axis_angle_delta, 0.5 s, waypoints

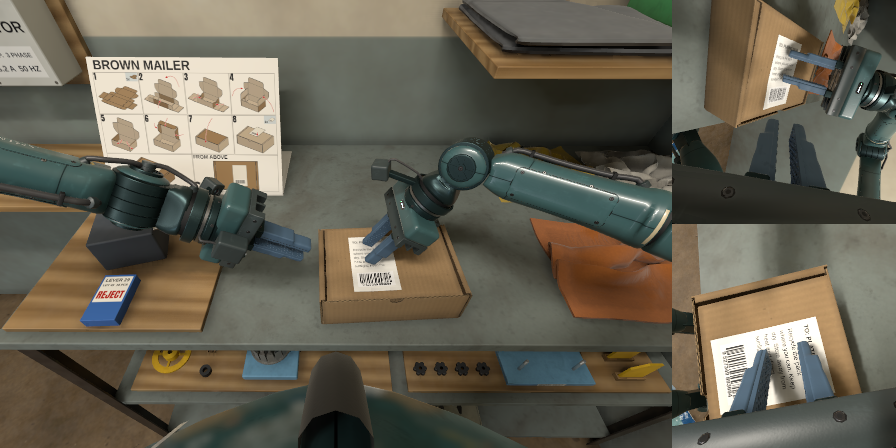R 465 -62 88, 0 53 -85, 100 5 3, 28. L 407 54 158, 8 -84 -53, 4 -53 85, 13. Base. Head 0 46. Camera 108 0 514, 70 0 -72, 0 -100 0

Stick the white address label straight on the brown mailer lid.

right position: 0.1 -0.1 -1.0; rotation: -1.00 0.07 -0.05 0.7
left position: 0.2 1.1 0.7; rotation: -1.00 0.06 -0.07 1.0
base: 0.0 0.0 0.0
head: 0.1 0.0
